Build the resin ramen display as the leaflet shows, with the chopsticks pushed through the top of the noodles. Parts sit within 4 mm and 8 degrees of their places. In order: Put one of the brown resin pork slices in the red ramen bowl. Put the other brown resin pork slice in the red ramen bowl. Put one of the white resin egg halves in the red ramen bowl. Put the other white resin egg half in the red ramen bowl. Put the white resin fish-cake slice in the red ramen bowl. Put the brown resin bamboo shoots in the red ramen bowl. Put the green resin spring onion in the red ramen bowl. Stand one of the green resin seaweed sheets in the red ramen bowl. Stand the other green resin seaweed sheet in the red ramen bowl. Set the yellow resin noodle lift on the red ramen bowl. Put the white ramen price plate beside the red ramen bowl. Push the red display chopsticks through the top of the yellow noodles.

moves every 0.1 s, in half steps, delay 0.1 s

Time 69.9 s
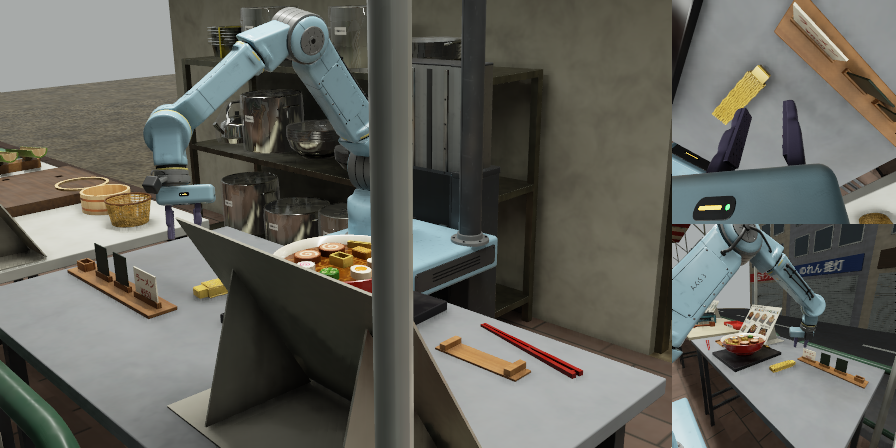C517 R418613591503595468400502495037e477525645

hold
hold
hold
hold
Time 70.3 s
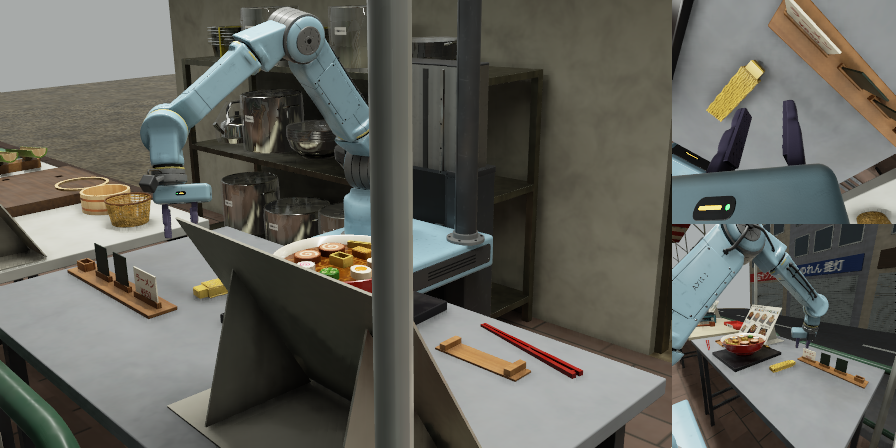C517 R418613591503595468400502495038e477525645

R480502507498492500477
R457502516498482500500
R429504527496470498500
R411506533494458496500
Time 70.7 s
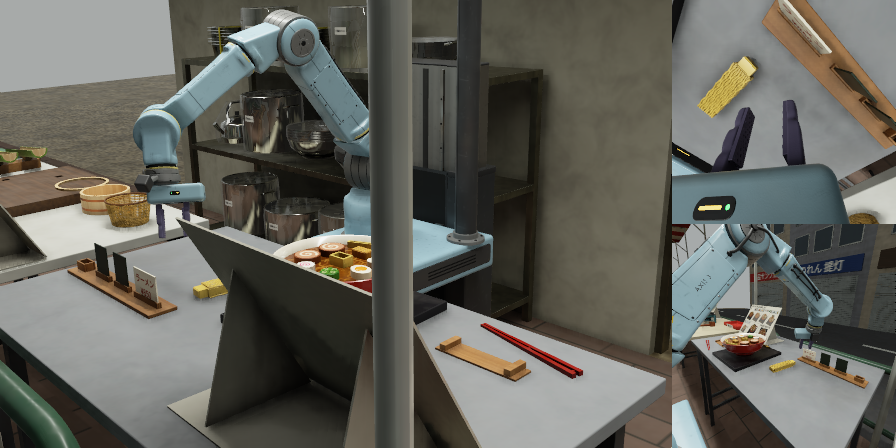C517 R412613594506594467401502485023e469529647

R393506540492452496500
R395506538492452498500
R405506535492456498500
R417506531494462498500
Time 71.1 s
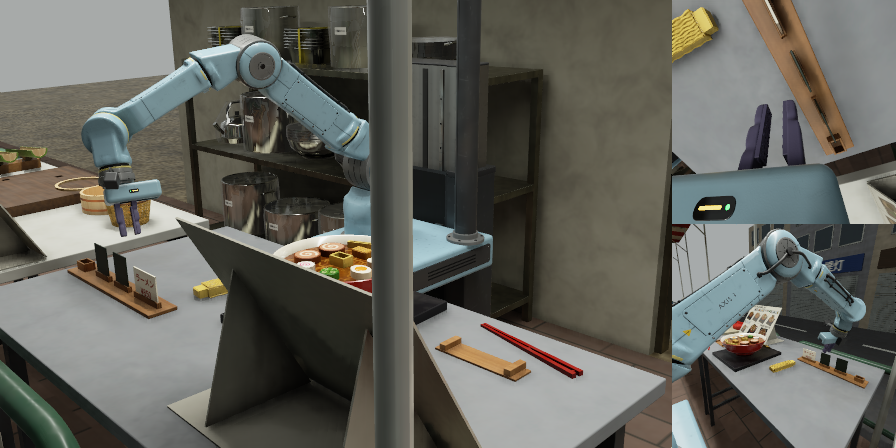C517 R390614602520592467413502451014e447544652

R429504527494470500500
R447504520496478500500
R466504513498484500500
hold
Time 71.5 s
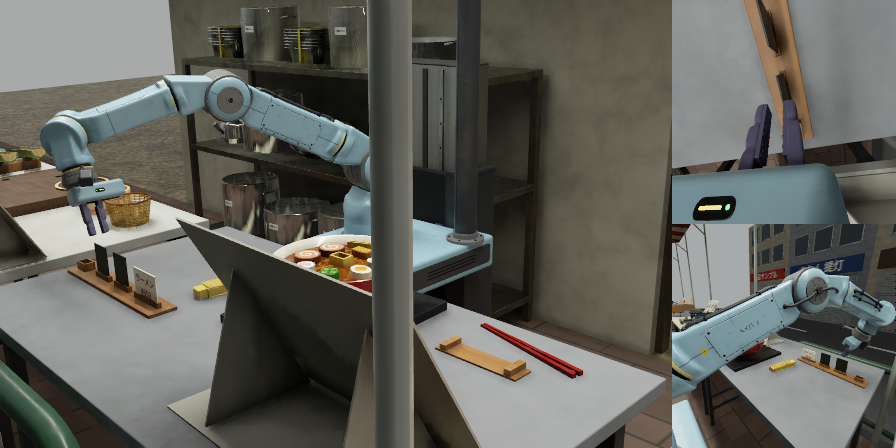C517 R376615607528591469425500434014e435560655

R498500500
hold
hold
hold
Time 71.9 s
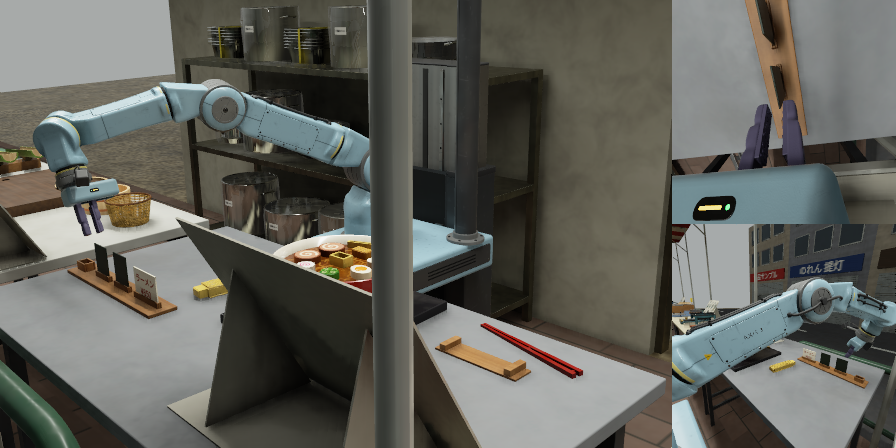C517 R375615608528591469426500433015e435560655

hold
R500500498
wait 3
R510514498506500506497
R518528495510502510500
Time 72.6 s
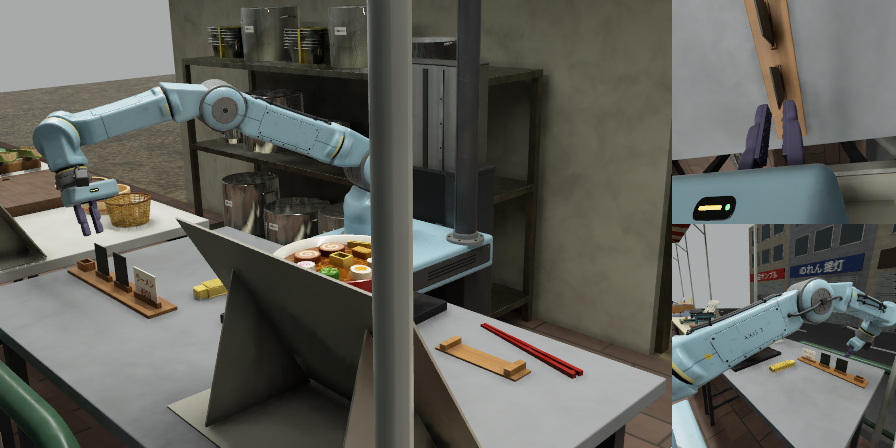C517 R375616607527592471426500433013e436559654

R520532491508502508500
R512534492504500504500
R508534492
R508532492
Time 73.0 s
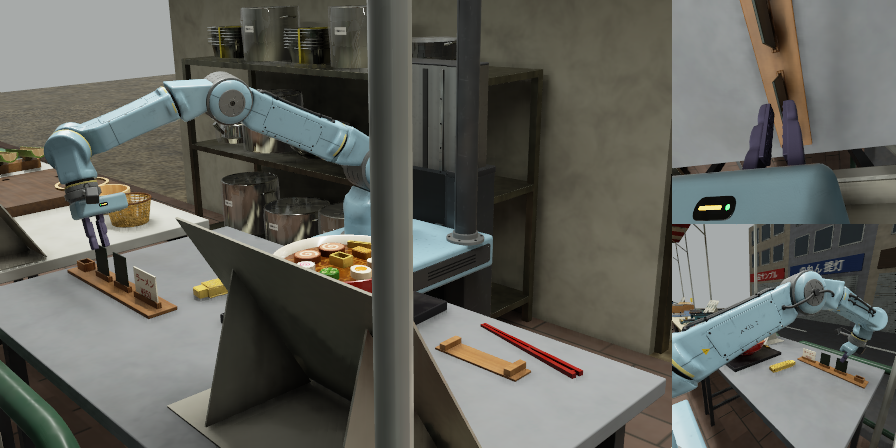C517 R379623605523594474426500433012e439557651

R506518494
R502506498
hold
hold
R502500502500500500489
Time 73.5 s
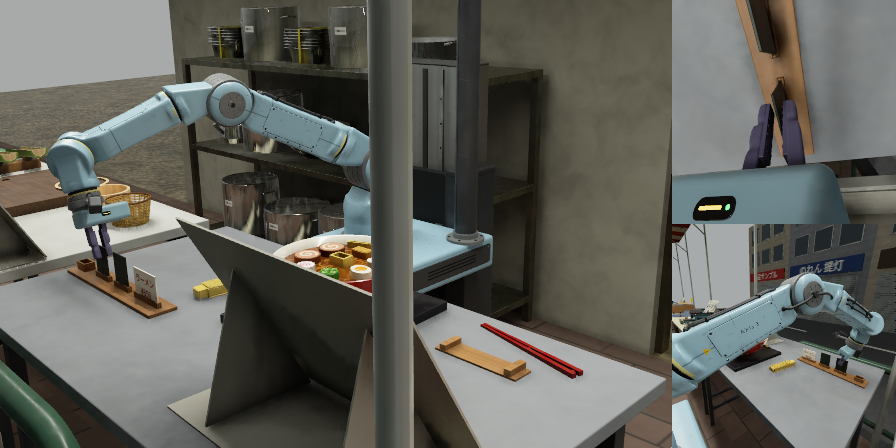C517 R379626605523594474426500433011e439557651

hold
R502500502
R502500502
hold
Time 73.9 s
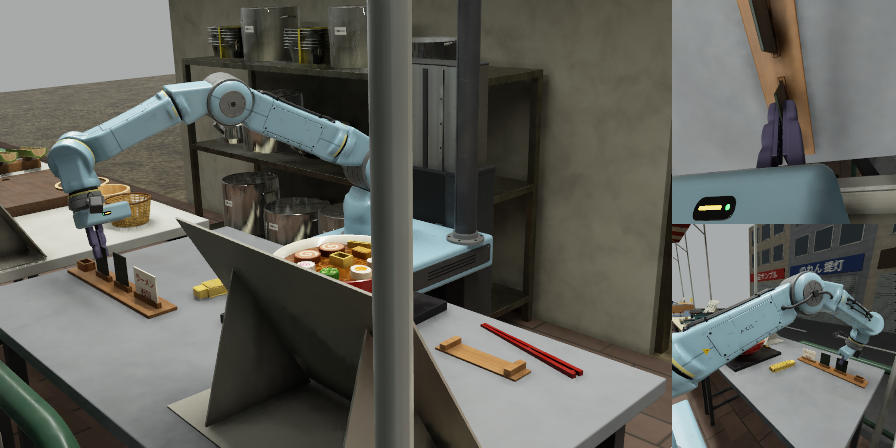C517 R380626605523594474426500433002e439556651

hold
R500498500
hold
R500494500
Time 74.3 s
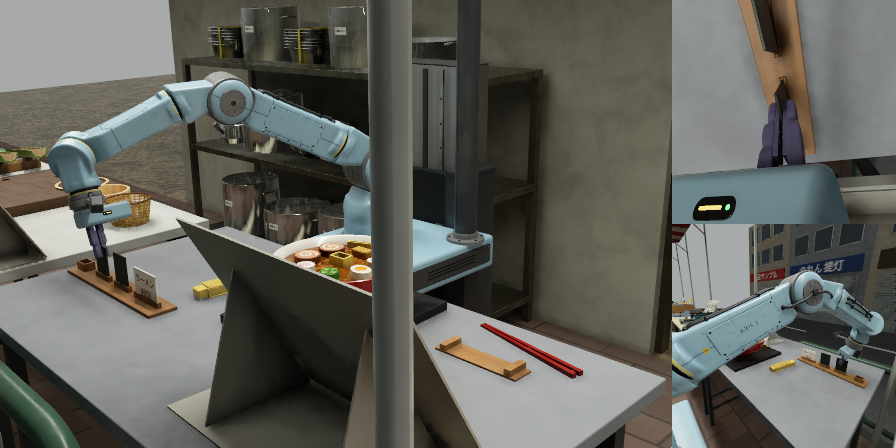C517 R380626605523594474426500433002e439556651

R500492500
R500484500
R502476500
R510468498
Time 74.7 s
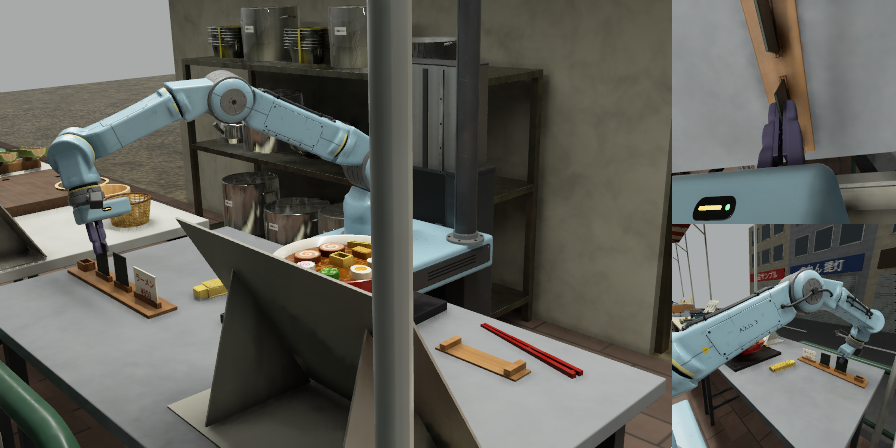C517 R380622605523594474426500433002e440555651

R526464493500502500500
R559468484500504500500
R591470475500506500500
R607472472500506500500
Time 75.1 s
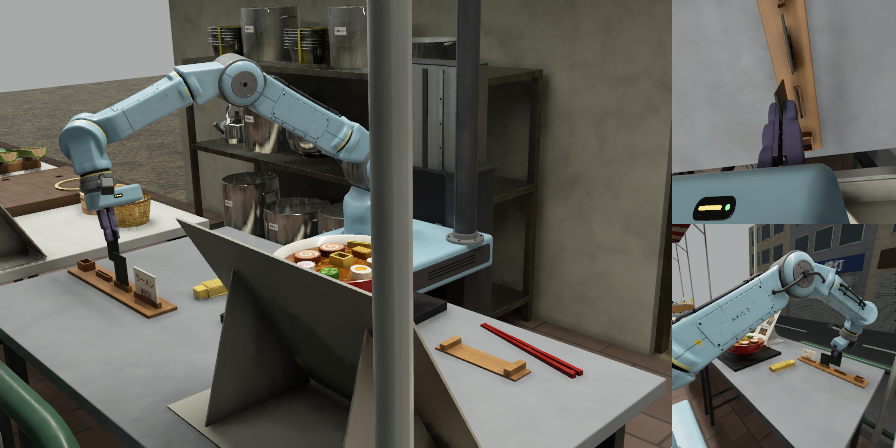C517 R393615602522594473424499435002e450542651

R611472472500506500500
R615470470500508500500
R617470468502508498500
R615470470502506498500
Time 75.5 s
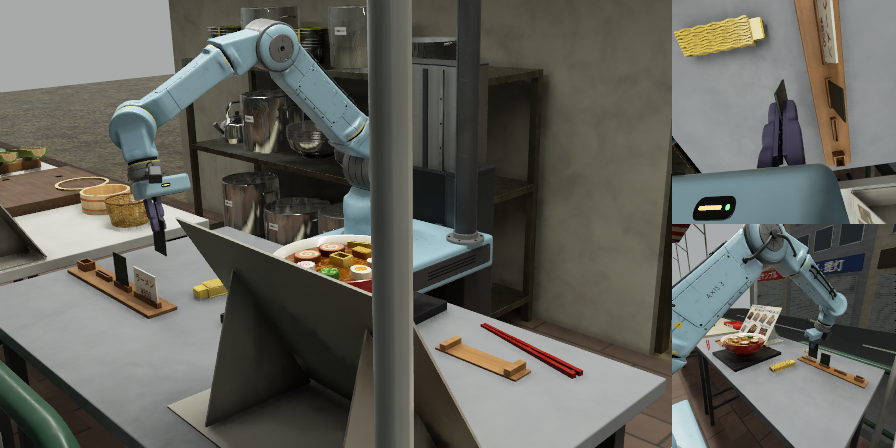C517 R418609595520594472420500440002e468527651

R613472470500506500500
R617470470500508500500
R619470470500508500500
R617470470500506500500
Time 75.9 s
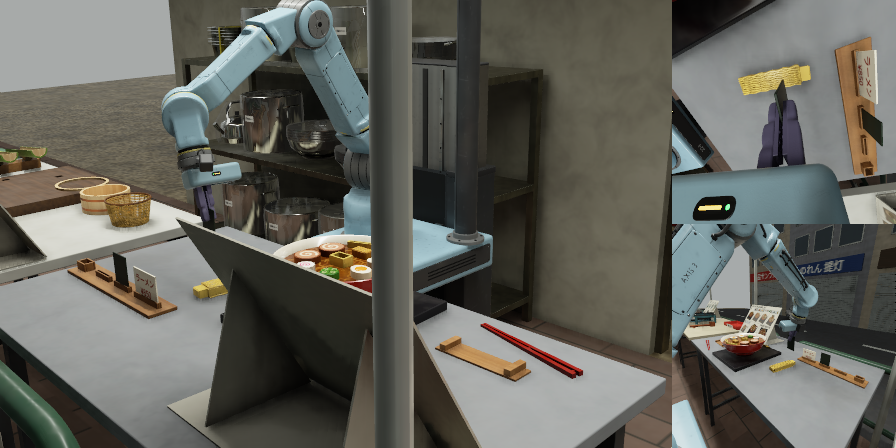C517 R444603589519594471417500445002e486517653

R613472470500506500500
R615474468500508498500
R617472470500508498500
R619476470500506500500
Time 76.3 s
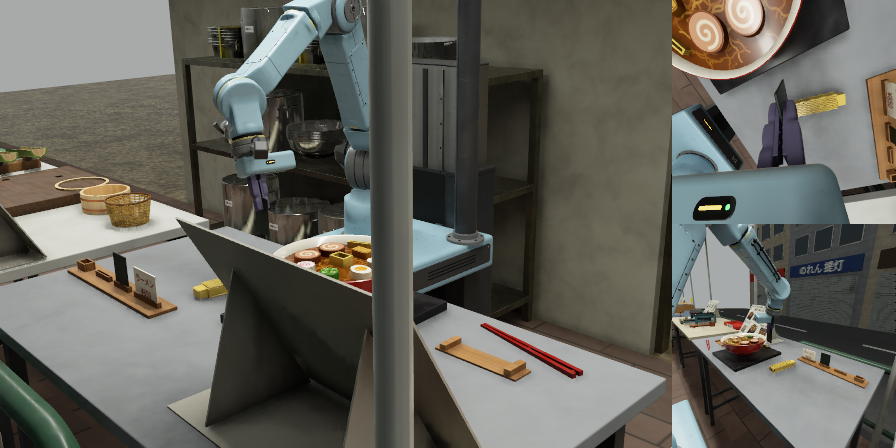C517 R470597582517594470414500450002e500511657

R617482470500506500500
R621490468500508500500
R619498468500508500500
R617506468498506500500
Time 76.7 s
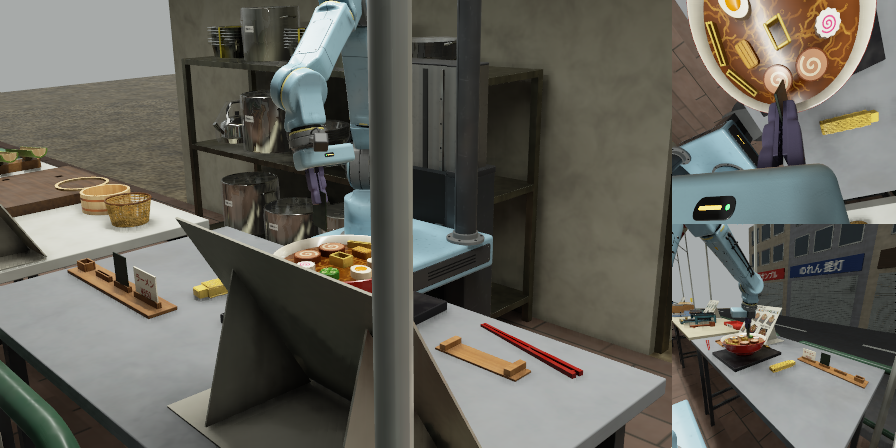C517 R496594575515594470411500455002e511509659

R613510470498506500500
R597512477500506498500
R575512481500504498500
R546514488
